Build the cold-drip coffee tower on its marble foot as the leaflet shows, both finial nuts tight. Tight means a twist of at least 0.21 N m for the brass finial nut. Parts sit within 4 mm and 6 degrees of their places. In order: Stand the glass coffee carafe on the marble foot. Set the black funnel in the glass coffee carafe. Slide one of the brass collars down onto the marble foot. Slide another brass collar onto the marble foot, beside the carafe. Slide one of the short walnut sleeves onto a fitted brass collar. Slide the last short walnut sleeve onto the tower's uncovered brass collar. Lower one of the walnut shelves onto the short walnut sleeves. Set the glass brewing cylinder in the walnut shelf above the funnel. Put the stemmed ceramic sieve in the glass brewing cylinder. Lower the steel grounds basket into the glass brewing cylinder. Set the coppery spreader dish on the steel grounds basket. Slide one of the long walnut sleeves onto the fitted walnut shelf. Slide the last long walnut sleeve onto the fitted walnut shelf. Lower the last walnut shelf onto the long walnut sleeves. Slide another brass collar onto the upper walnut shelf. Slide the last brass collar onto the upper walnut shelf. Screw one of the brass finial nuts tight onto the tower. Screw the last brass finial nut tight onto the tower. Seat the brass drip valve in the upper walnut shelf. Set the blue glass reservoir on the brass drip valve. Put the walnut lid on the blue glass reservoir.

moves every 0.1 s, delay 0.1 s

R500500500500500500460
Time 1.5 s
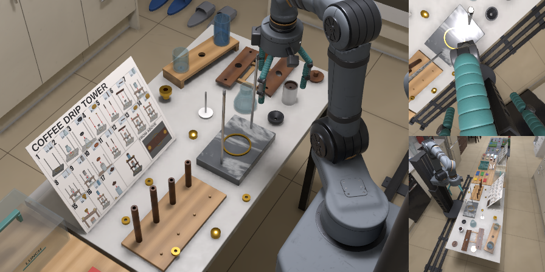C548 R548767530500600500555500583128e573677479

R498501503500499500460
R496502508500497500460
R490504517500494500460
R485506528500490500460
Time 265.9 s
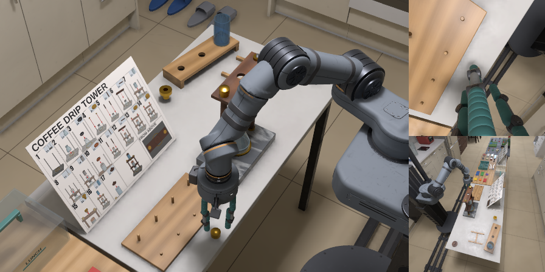C548 R510828467500600500578500562048e544710487

R500505501
R499510501
R498516500
R498520499
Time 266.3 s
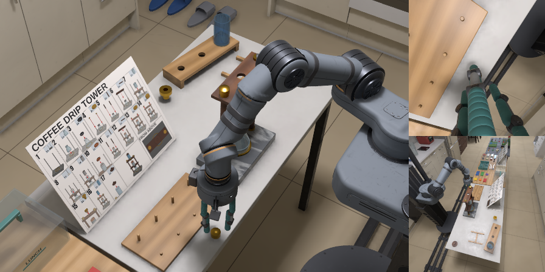C548 R510831467500600500578500562048e543712487

R499521500
R500520500
R500516500
R500512500
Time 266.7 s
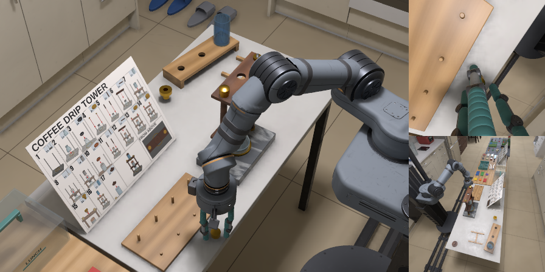C548 R510840467500600500578500562048e540718485

R500506500
hold
hold
R500501500500500500475
hold
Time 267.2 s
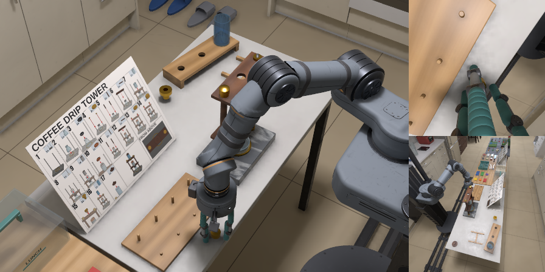C548 R509842467500600500578500562048e539720484

hold
hold
hold
R500500500
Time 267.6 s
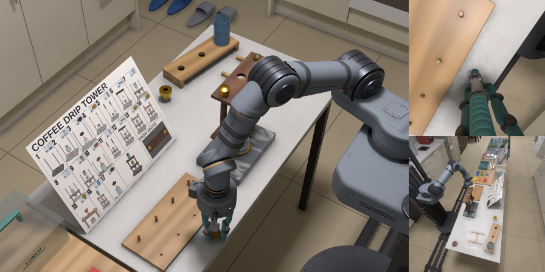C548 R510842467500600500578500562028e539720484

hold
R500500500500500500493
R500499500500500500504
R500494500
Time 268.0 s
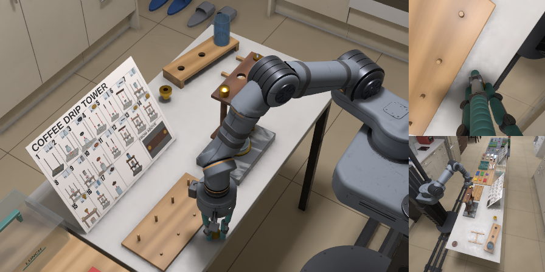C548 R510842467500600500578500562027e539720484

R500488500
R500485500
R500486500
R500492500
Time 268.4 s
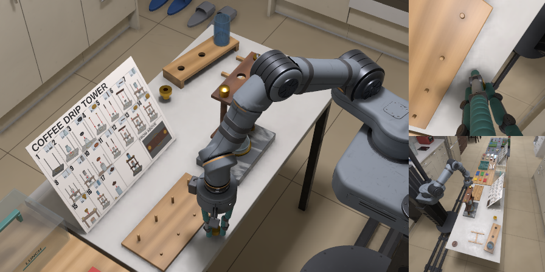C548 R510838467500600500578500562027e541717485

hold
hold
R501496502500497500500
R503491506500494500500
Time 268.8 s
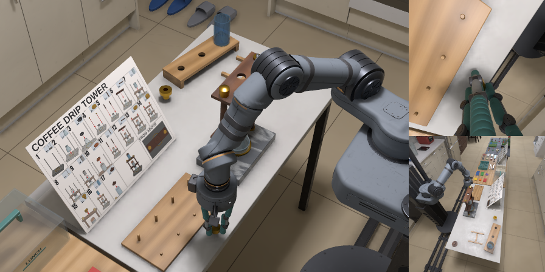C548 R510836467500600500578500562027e541716486

R506484511500489500500
R508479515500485500500
R509476517500483499500
R509475518500482499500
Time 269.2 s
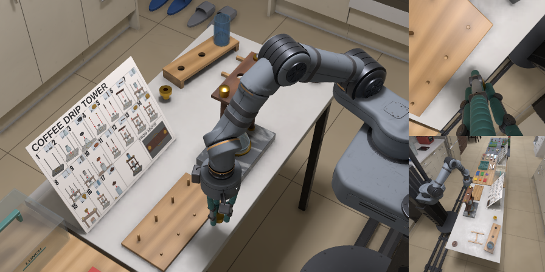C548 R512829472499600500565501576027e545710490

R509474518500482499500
R510474518500482499500
R510474518500482500500
R510475518501482500500
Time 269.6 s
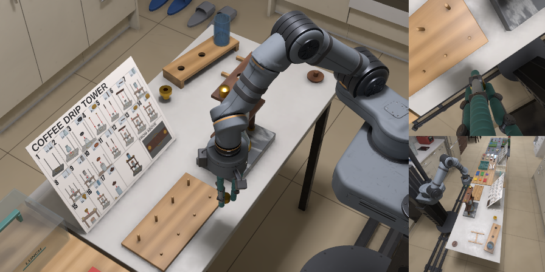C548 R516817480500600499542501591027e551700497

R510475518501482499500
R509475518500482499500
R509474519500482499500
R510474519501482499500
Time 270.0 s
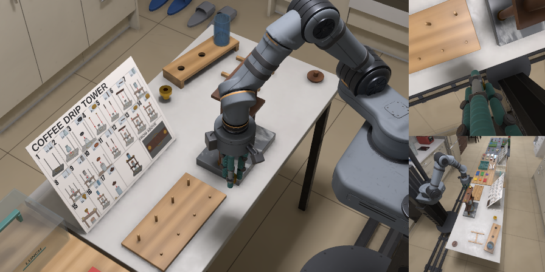C548 R520806488500600499515501599027e559692505

R509475518501482500500
R509475517500481500500
R509474518500481499500
R509474518501482499500
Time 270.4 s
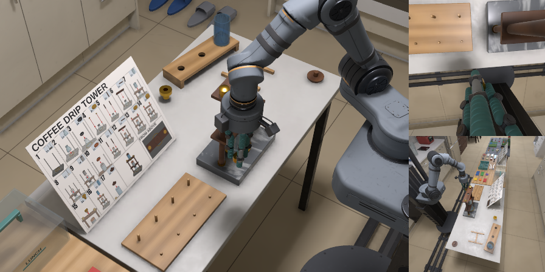C548 R524794496499600499487501599027e568686512

R509475518501482500500
R510475518500482500500
R510475518500482499500
R509475518501482499500
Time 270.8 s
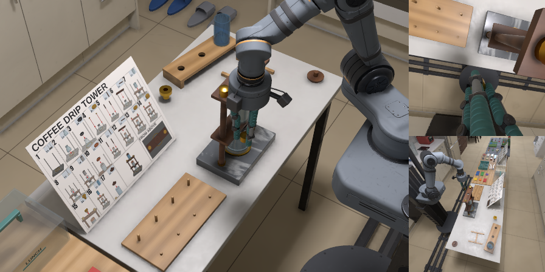C548 R529783504499600499460501592027e578681518

R508475518501482499500
R509475518500482500500
R509475518500482500500
R509475518501481500500
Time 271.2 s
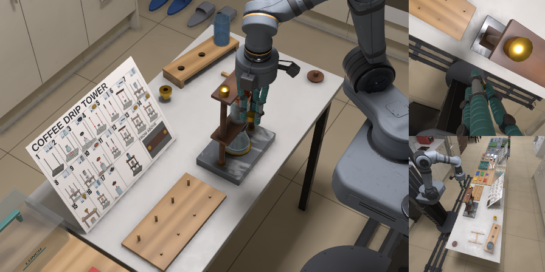C548 R533772512500600499437500577027e587678522

R507477518501481499500
R505480519500482499500
R504483520500482500500
R503485521501482500500
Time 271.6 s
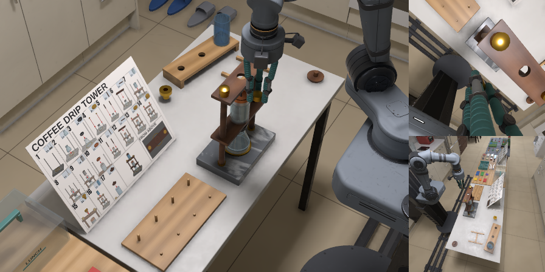C548 R536762520500600499418501557027e593677525

R502487520501482500500
R501490521500482500500
R500492522500481500500
R499493523501481500500
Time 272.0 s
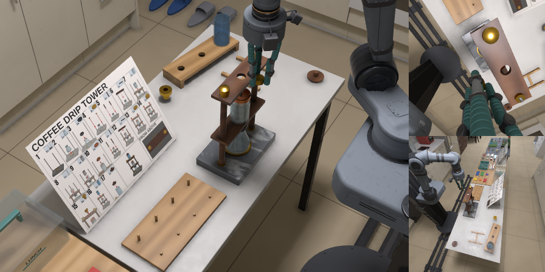C548 R536757529500600499405500532027e596677527

R497495523501482500500
R496497523501482500500
R496498523500482500500
R496498524500482500500
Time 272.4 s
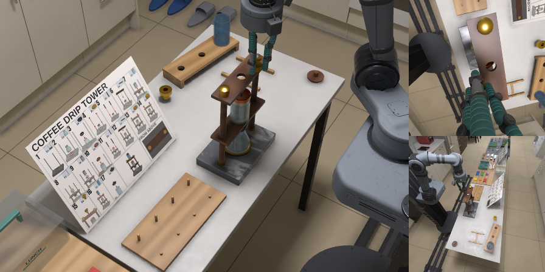C548 R535755539500600499400500504027e594678530

R496499524501482500500
R496499522501482501500
R497498517500486501500
R499499511500491500500
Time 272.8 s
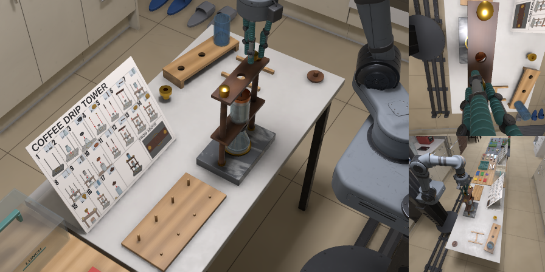C548 R534754549500600499403500478027e591679534

R499499506501496500500
hold
hold
hold
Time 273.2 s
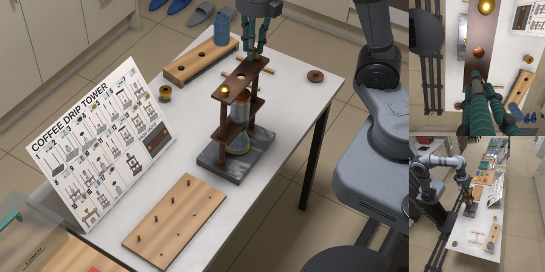C548 R533754552501600500404500473027e590680535

R502502503
R505504507
R508506512
R510508516
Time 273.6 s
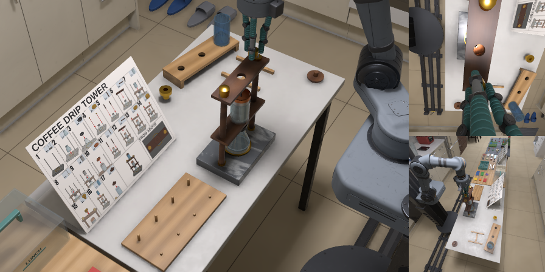C548 R534755553501600500404501472027e590680535

R509507514
R506505510
R503505504
R501506501
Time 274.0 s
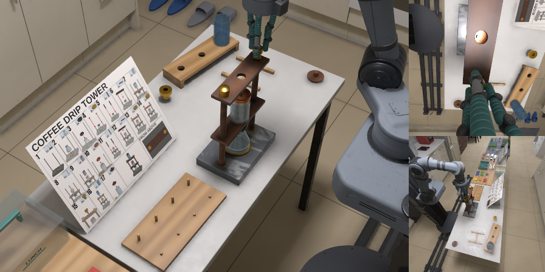C548 R538758559500600500404500473027e592680537

R500506500
R500506500
R500506500
R500505500
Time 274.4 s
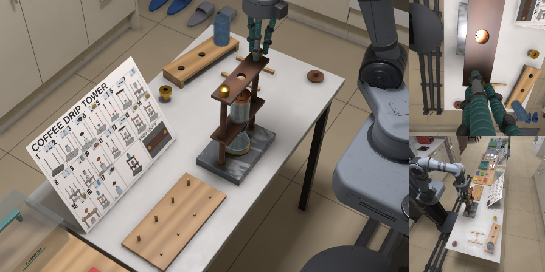C548 R538761559501600500404500473027e592680538

R500504500
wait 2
R500502500
R500500500500501500500
R499501500500508500500
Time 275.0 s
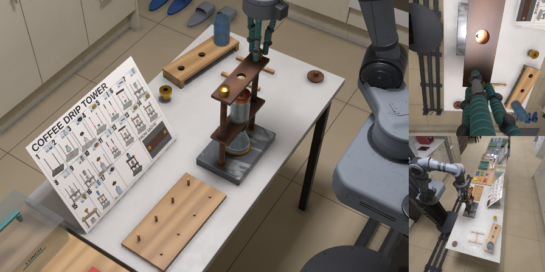C548 R538761559500600500404500473027e592680538

R499501499500515500500
R500502499500517500500
R500502499500515500500
R501502500500503500500
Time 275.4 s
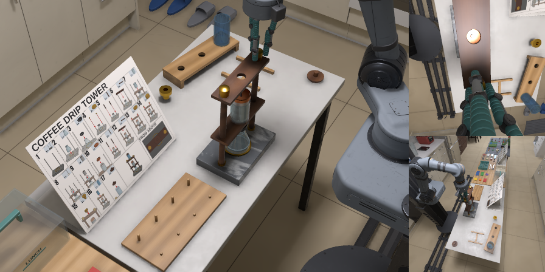C548 R538761559500600500400500493027e593680537

R501502500500490500500
R501502501500483500500
R500502502500484500500
R499502501500497500500
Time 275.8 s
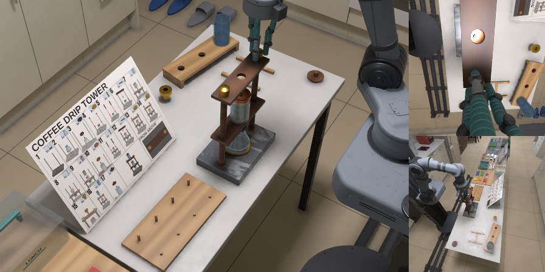C548 R538761559500600500402500479027e593680537

R498502501500510500500
R498502499500517500500
R498502498500517500500
R500502498499510500500
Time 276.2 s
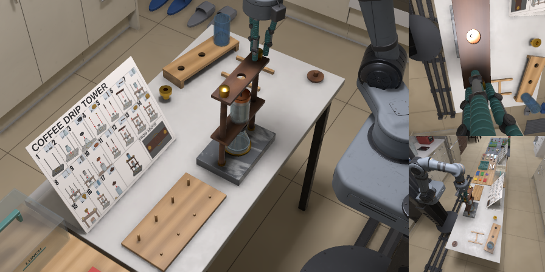C548 R538761559500600500400500494027e592680537

R501502499
R501502500500493500500
R501502501500485500500
R500502502500482499500
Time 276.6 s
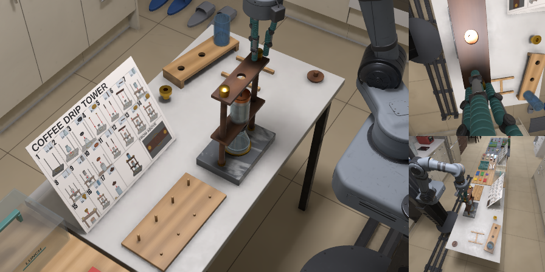C548 R538761559500600500400500492027e593680537

R499502502500483499500
R499502501500489500500
R499502500
R500503500
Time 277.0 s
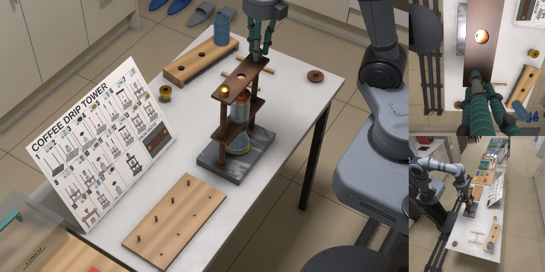C548 R538761559500600500404500473027e592680537

R500504500
hold
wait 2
R500502500500503500500
R500502500500522500500e500502503
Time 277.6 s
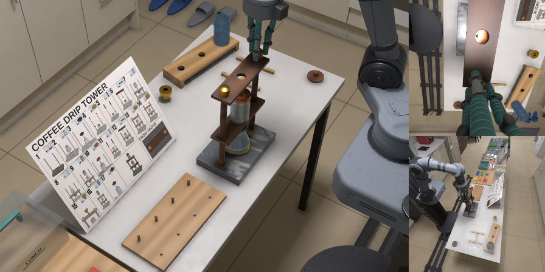C548 R538761559500600500404500473027e592680537

R500502500500543499500
R500502500499552500500
R500502500499554500500
R500502500499554499500
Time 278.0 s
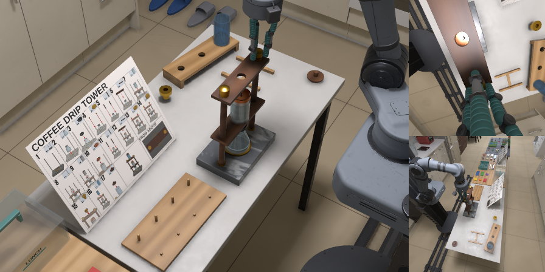C548 R538761559500600500403500525027e593680538

R499502500499554499500
R500502500499555499500
R500502500500555500500
R500502500500555500500
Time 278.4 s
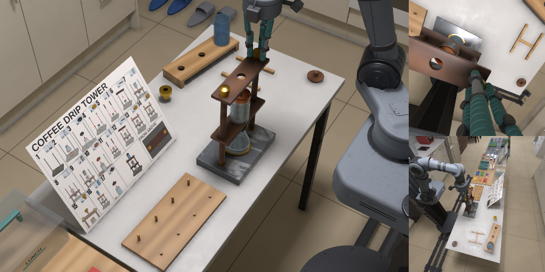C548 R538761559500600500452500588027e592679537

R500502501499554499500
R500502501499554499500
R500502501500555500500e500500501
R500502501500555500500
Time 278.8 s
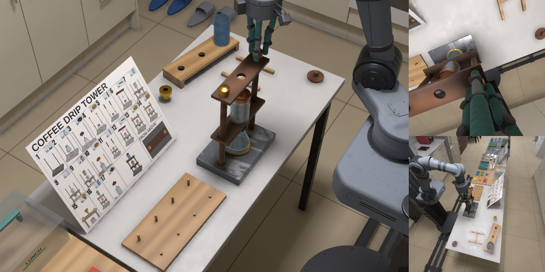C548 R538761559500600500531500595027e591679536

R500502501500554500500
R499502501500554499500
R499502501500555499500
R500502501500555500500
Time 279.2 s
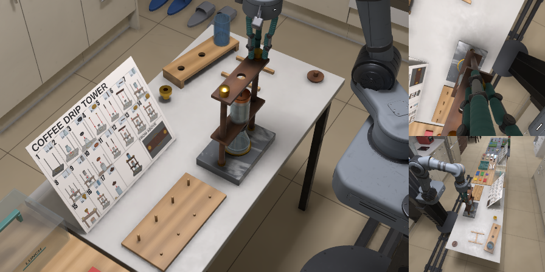C548 R538761559500600500591500542027e591679535

R500502501500554500500
R500502501500554499500
R499502501500555499500
R499502501500555499500
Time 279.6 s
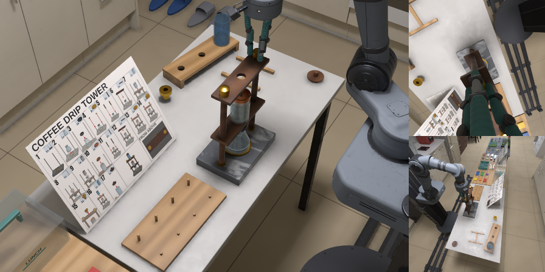C548 R538761559500600500593500463027e591678534

R499501501500554499500e498500499
R499501501500554500500
R499501501500554500500
R499501501500554499500
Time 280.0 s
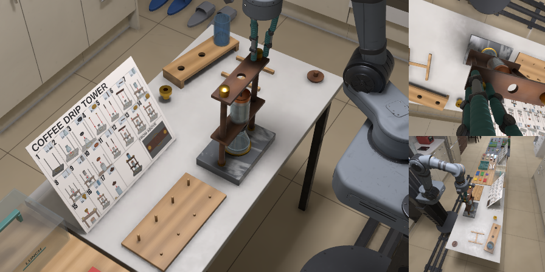C548 R538762559500600500536500407027e590678532

R499501501500552499500
R499501501500543500500
R499501501500531500500
R499499501500517500500
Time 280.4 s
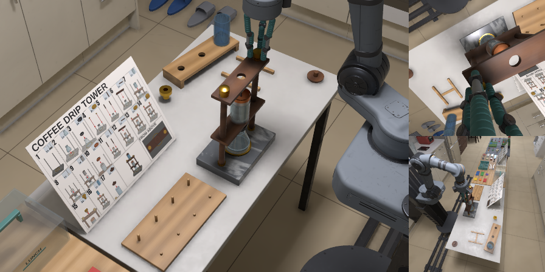C548 R538762559500600500463500407027e589677530

R499497501
hold
hold
R499499501
R499501501500500500510
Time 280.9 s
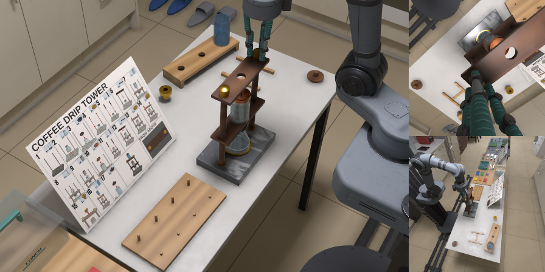C548 R538762559500600500449500414027e588677529

R499501501500500500508
hold
hold
R501500500500496500500
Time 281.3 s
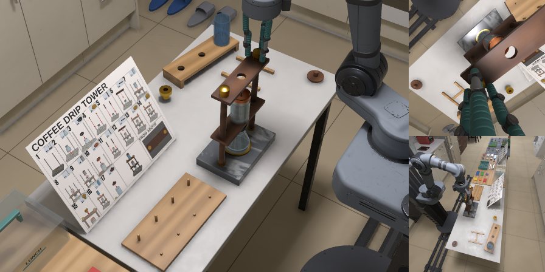C548 R538762559500600500449500414035e588677529

R501500500500477500500
R500500500500456500500
R500500500500447500500
R500500500500446500500
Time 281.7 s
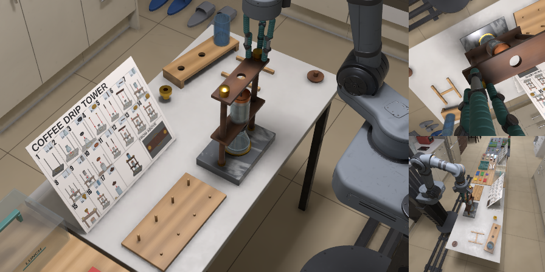C548 R538762559500600500481500402035e588677530

R500500500500446500500
R500500500500446501500
R500500500499446501500
R500500500499446500500e504502508
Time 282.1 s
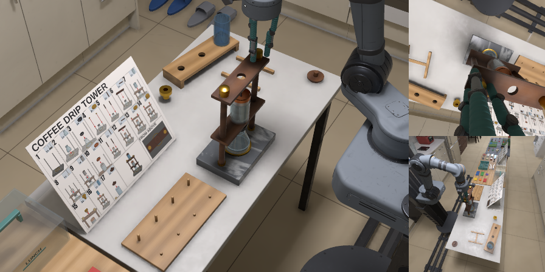C548 R538762559500600500559500419035e589678532

R500500500500445500500
R501500500500446501500
R500500499500446501500
R500500499500446500500
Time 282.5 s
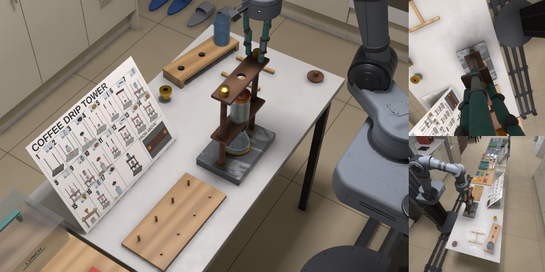C548 R538762559500600500599500488035e591678535

R500500500500446500500
R500500500499446500500
R500500500499446500500
R500500500500446501500
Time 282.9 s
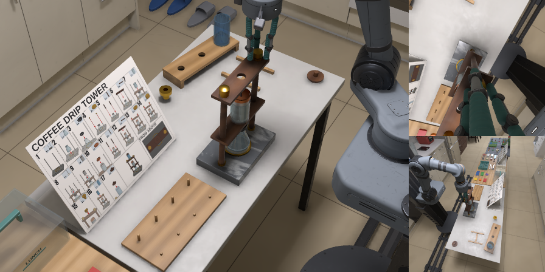C548 R538762559501600500576500565035e591679536

R500500500500445501500
R500500500500445500500
R500500500500446500500
R500500500500446500500
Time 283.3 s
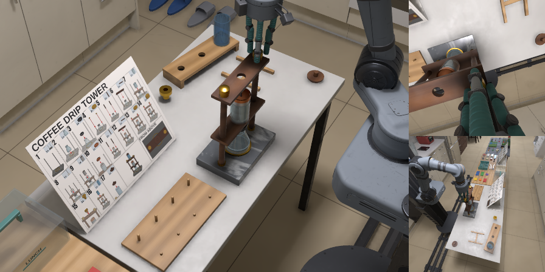C548 R538762559500600500503500600035e592679536

R500500500500446500500
R500500500500446500500
R500500500500446500500
R500500500500446501500
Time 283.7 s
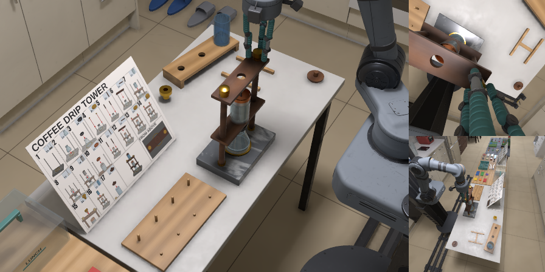C548 R538762559501600500429501571035e592679537

R500500500500446501500
R500500500500447500500
R500500500500457500500
R500500500500469500500
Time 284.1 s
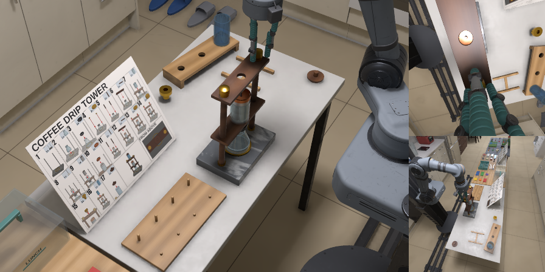C548 R538762559500600500400500497035e592680538

R500500500500484500500
R500500500500495500500
hold
R500500500500500500488
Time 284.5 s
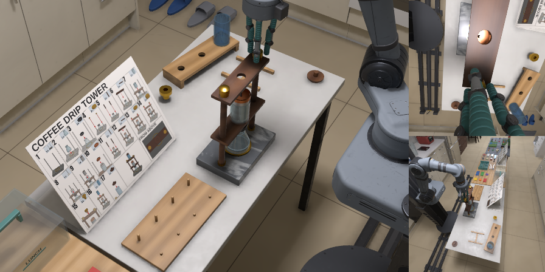C548 R538762559501600499405500468035e592680538

R500500500
hold
hold
hold
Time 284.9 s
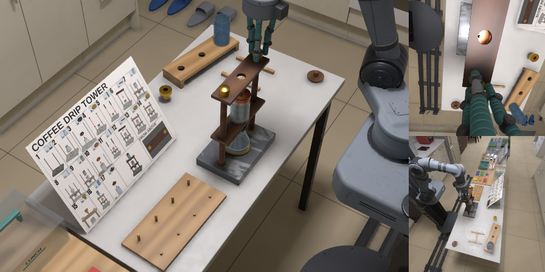C548 R538762559501600499405500468027e592680538

R500500500500500500493
hold
R500500500500500500504
hold
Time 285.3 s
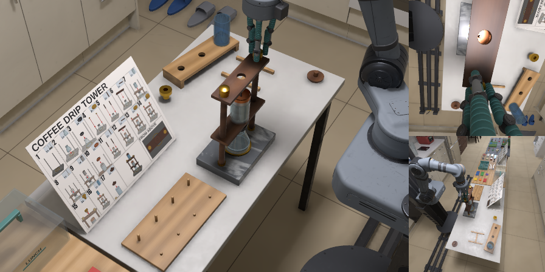C548 R538762559501600499405500468027e592680538

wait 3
R500500500500522500500
R500500500500545500500e501501501
R500500500500552500500
R500500500500552500500
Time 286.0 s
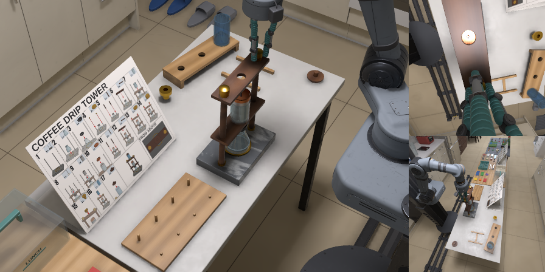C548 R538762559500600500401500511027e592680538

R500500500500553499500
R500500500500553499500
R500500500500552499500
R500500500500552499500
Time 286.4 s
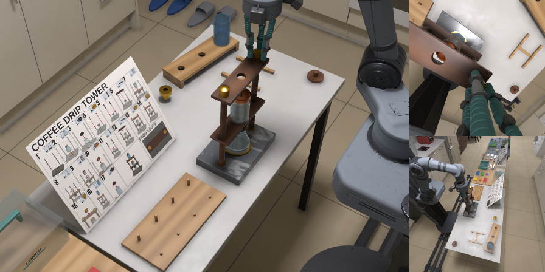C548 R538762559500600500438500579027e592680537

R500500500499552500500
R500500500499553500500
R500500500500553499500
R500500500500552500500e499501501
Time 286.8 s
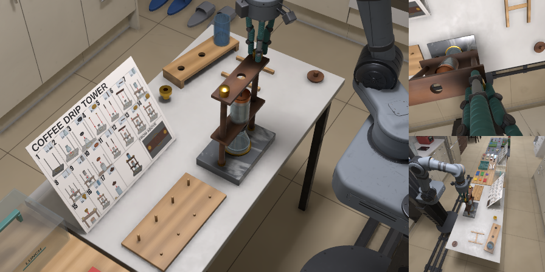C548 R538762559500600500513500599027e592679536

R500500500500552500500
R500500501499552500500
R499500501499553500500
R499500501500553500500
